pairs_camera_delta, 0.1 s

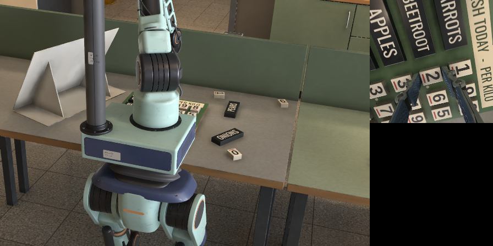R -70 -56 1917, -6 89 45, 25 -42 87, 49. Base. Camera 850, 6 -89 -45

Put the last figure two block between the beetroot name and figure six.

position x=+0 y=-7 z=-3 rotation rx=+0.1 ry=+0.0 rz=-0.1 grip=+9
